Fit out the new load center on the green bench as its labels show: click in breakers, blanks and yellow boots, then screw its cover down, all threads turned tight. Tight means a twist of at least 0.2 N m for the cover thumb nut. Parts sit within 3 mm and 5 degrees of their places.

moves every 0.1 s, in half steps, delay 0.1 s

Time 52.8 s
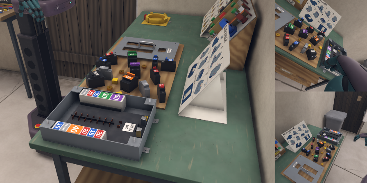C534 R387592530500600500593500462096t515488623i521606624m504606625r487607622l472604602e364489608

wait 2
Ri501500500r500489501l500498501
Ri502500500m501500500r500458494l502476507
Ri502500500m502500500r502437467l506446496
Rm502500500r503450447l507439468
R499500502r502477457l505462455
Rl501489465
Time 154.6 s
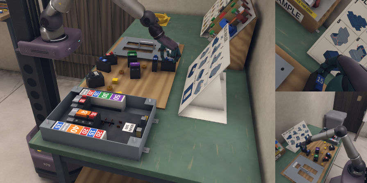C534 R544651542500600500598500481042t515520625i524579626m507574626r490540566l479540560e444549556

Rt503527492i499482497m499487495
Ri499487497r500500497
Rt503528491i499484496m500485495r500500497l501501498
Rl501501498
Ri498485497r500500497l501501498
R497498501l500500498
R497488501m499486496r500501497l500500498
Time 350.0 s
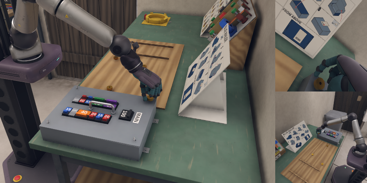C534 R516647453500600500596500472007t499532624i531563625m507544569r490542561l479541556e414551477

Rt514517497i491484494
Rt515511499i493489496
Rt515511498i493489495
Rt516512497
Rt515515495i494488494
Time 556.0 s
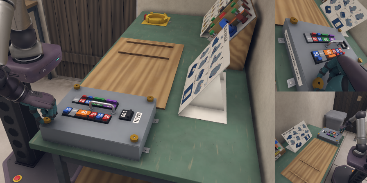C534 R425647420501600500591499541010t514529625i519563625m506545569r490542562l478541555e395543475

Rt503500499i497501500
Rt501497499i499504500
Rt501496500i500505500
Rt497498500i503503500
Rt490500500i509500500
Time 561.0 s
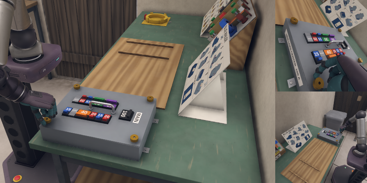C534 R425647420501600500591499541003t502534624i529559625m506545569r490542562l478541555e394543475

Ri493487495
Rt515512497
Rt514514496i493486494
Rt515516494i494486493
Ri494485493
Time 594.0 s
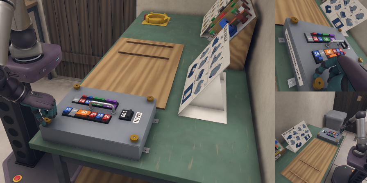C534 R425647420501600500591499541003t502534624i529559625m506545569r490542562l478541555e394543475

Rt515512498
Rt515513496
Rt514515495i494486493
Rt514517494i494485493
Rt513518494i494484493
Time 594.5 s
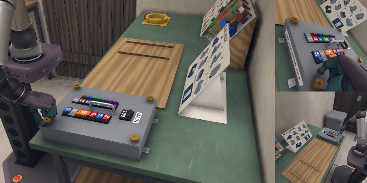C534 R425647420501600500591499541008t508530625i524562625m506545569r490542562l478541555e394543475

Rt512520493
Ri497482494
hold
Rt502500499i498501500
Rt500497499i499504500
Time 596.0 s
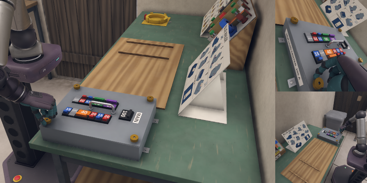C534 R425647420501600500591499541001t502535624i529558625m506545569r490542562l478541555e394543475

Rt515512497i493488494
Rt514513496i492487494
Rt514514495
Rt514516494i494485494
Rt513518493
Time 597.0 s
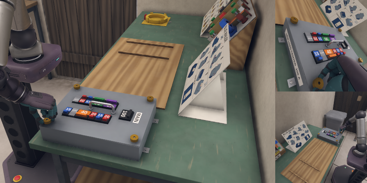C534 R425647420501600500591499541012t516528625i515565626m506545569r490542562l478541555e395543475

Rt499497499i501504499
Rt493499500i507502500
Rt486503500i512497500
Rt484507500i514494500
Rt490508500i509492500
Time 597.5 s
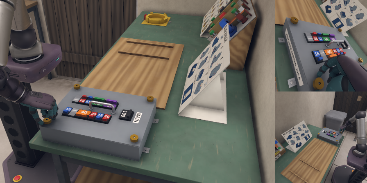C534 R425647420501600500591499541014t507527624i524567625m506545569r490542562l478541555e395543475

Rt500511499i501490498
Rt510515498i494485496
Rt513517497i492483494
Rt515512498i493487496
Ri493487495
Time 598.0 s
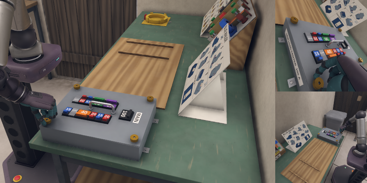C534 R425647420501600500591499541002t503535624i529558625m506545569r490542562l478541555e395543475

Rt515513496i493487494
hold
Rt515516494i494486493
Ri494485493
Rt514518493
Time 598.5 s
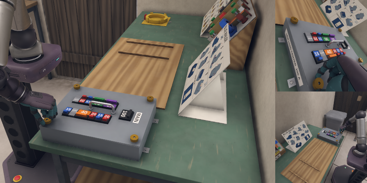C534 R425647420501600500591499541008t508531624i523562625m506545569r490542562l478541555e395543475

Rt512520493i497483494
hold
Rt504500499i497502500
Rt503497499i498504500
Rt501497500i498504500
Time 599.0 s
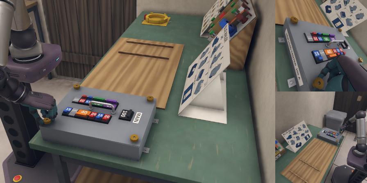C534 R425647420501600500591499541012t516528624i516565625m506545569r490542562l478541555e395543475

Rt496498500i504503500
Rt488501500i510500500
Rt484505500i514495500
Rt486507500i512493500
Rt496510500i504491499
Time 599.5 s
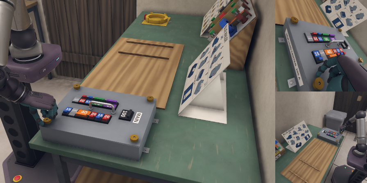C534 R425647420501600500591499541012t504528624i527566625m506545569r490542562l478541555e395543475

Rt507514499i496487497
Rt513517497i492483495
Rt516512498i493487495
hold
Rt515512497i494487494
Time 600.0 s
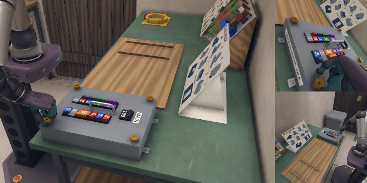C534 R425647420501600500591499541003t503534625i528559625m506545569r490542562l478541555e395543475

Rt515514496i494486494
Rt515515495i493486494
Rt515516494
Rt514518493i494484493
Rt513520493
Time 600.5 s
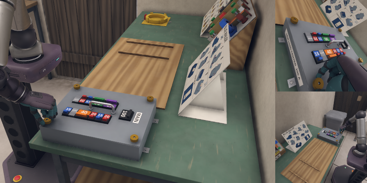C534 R425647420501600500591499541009t510530625i522563626m506545569r490542562l478541555e395543475

hold
Rt504501499i497501500
Rt503498499i498503500
Rt502497499i498505500
Rt498498500i501503500
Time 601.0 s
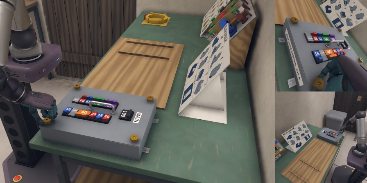C534 R425647420501600500591499541014t517527624i515566625m506545569r490542562l478541555e395543475

Rt491499500i508501500
Rt485503500i513496500
Rt485507500i514493500
Rt492509500i508492499
Rt502512499i499489498
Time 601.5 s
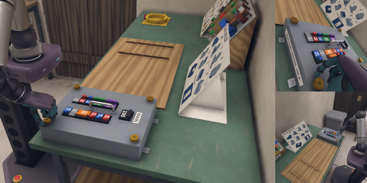C534 R425647420501600500591499541010t501530624i530564626m506545569r490542562l478541555e395543475

Rt511516497i493485495
Rt513517496i492484494
Rt515512498i493487495
hold
Rt515513496i493487494
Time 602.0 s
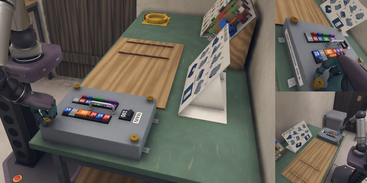C534 R425647420501600500591499541003t504534624i528559625m506545569r490542562l478541555e395543475

Rt515514495i493486494
Rt515516494
Rt515517494i495484494
Ri496483493
Rt512520493
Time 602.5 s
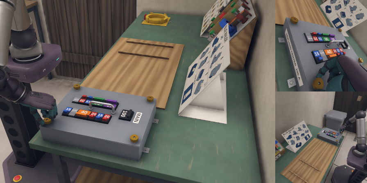C534 R425647420501600500591499541009t510529624i520563625m506545569r490542562l478541555e395543475

Ri499482494
Rt505499499i498503500
Rt504497499i498505500
Rt502497500i499505500
Rt494498500i505503500
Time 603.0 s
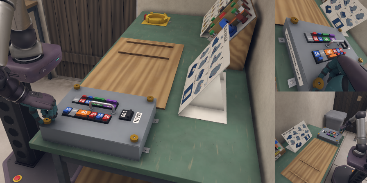C534 R425647420501600500591499541014t517527624i515567625m506545569r490542562l478541555e395543475

Rt487502500i512499500
Rt484506500i515494500
Rt489508500i511492500
Rt498510500i502490499
Rt508514498i494486496
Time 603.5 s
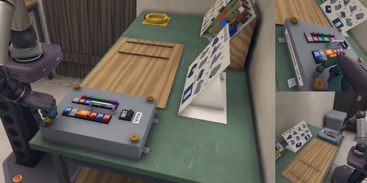C534 R425647420501600500591499541007t501532624i531562626m506545569r490542562l478541555e395543475

Rt512517497i491483494
Rt515512498i493487495
hold
Rt515512497i494487495
Rt515514496i493487494
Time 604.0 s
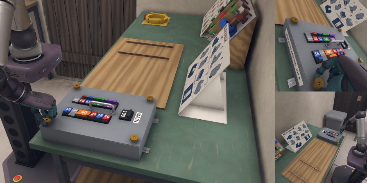C534 R425647420501600500591499541003t504534625i527559625m506545569r490542562l478541555e395543475

Rt515515494i493486493
Rt516516494i494485493
Ri495484493
Rt515518494i497484494
R497498501
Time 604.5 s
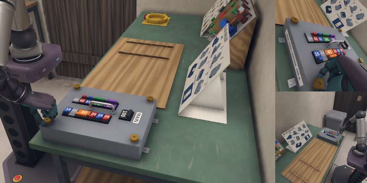C534 R425648420501600500591499541009t508530624i518562625m506545569r490542562l478541555e395543475

Rt509517495i500485495
Rt509508498i499494498
Rt509497500i497504500
Rt510495500i498506500
Rt506497500
hold
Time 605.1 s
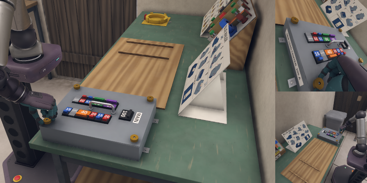C534 R425647420501600500591499541014t516527624i515567625m506545569r490542562l478541555e395543475

Rt499499500i500501500
hold
Rt499500500m500500501
Rt498500500m500499504r500498503l500500502
Rr500498504l501498504
Rt499494500i500505500m500499503
Rm500500502r500500502
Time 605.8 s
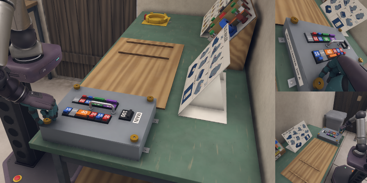C534 R425647420501600500591499541017t515525624i515570625m506544573r490540565l478539558e395543475

hold
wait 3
R499498502
R499496502
R499492502e507498505
R499480502
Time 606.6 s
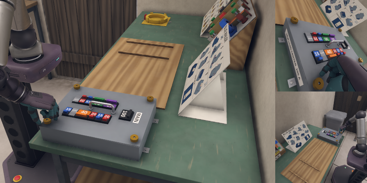C534 R425647420501600500591499541025t515519624i515574625m506544574r490540566l479539559e395543475

R499466502
R497448501
R497438501
R498436504
R499444502
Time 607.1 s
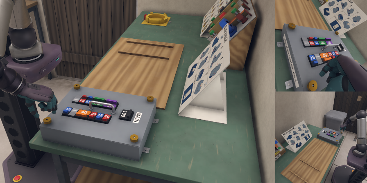C534 R425638420501600500591499541025t515519624i515574625m506544574r490540566l479539559e394541479

R499462502
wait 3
R499498502
hold
Rt500499501i500502501
Rt500493502i501509502m499501512
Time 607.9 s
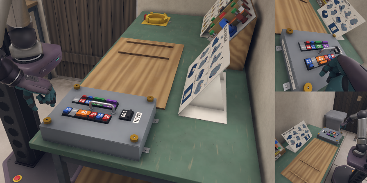C534 R425632420501600500591499541025t515519624i515574625m506544574r490540566l479539559e393538482

Rt500482501i502519501m498509531
Rt500474499i505523499m498536546
Rt500476497i505519497m498558537
Ri507513497m502546519
Rm503530502
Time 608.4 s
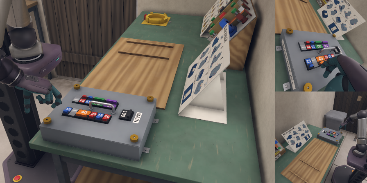C534 R425632420501600500591499541088t515491624i520601625m504588626r490540566l479539559e393538482

Rm502512499
hold
hold
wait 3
R500500511500496500500t500515502i500485502m500490500
R503500523500488500500t500517502i500483502m500488500
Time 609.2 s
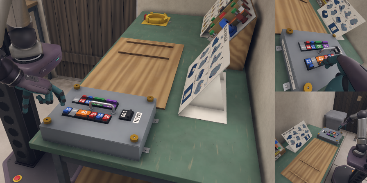C534 R425632420501600500591499541096t515488623i524605624m506606625r490540566l479539559e393538482

R510504546500476500500t500515501i500485501m500488500
R518506569500464500500t500510500i500489500m500488500
R525508596500456500500t500510500i500490500m500488500
R531510618500452500500t500512500i500489500m500488500
R535514635500450500500t500510500i500490500m500488500
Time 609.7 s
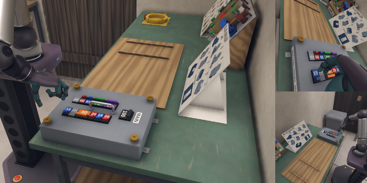C534 R428634433501600500580500560058t515511625i524581626m506585625r490540566l479539559e393537485

R537516641500450500500t500508500i500494500m500489500
R535516640500450500500t500502500i500496500m500495500
R535514635500450500500t500499500
R528512619500450500500t500505499i499496499m500498499r500500499
R524510600500454500500t500501500i500500499m500499500r499500500
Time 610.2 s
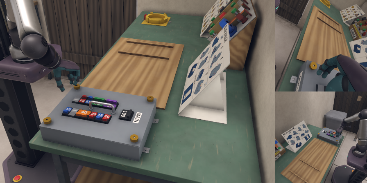C534 R437637462500600500553500585040t515518625i524573626m506575625r490540566l479539559e393532497

R517506571500464500500t500502500i500501500m500499500r499500500
R511504549502476501500r500500501
R507502525500486500500r501500500
R501500512
hold
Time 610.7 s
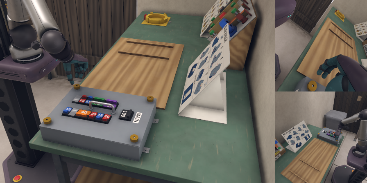C534 R440639475500600499533500594037t515521625i524573626m506573625r490540566l479539559e394531501

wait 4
R496500498
hold
hold
hold
R498514499502500501500e513506495
